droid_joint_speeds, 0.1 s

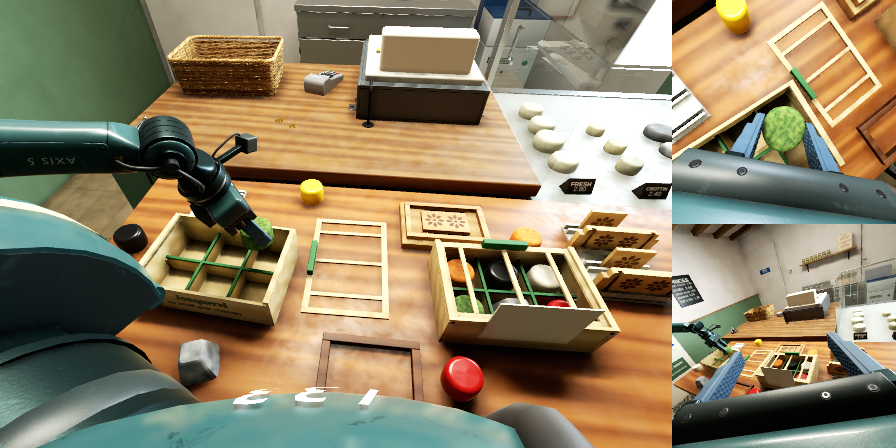R joints -3 38 47 120 -66 79 -36, 379 -343 1208, 63 77 -7, 77 -63 -5, 110. L joints 49 95 -66 128 -101 52 10, 369 359 983, 35 -17 -92, -43 -90 0, 51. Torso joints 470. Base. Head 30 46. Camera 99 40 1399, 60 35 -72, 50 -87 0

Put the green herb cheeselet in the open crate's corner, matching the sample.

[0.00, 0.00, -0.02, 0.00, -0.01, -0.01, 0.00, 0.00, -0.22, -0.23, -0.18, -0.19, -0.37, -0.26, 0.12, 0.56, 0.000, 0.000, 0.000, 0.00, 0.00, 0.00]
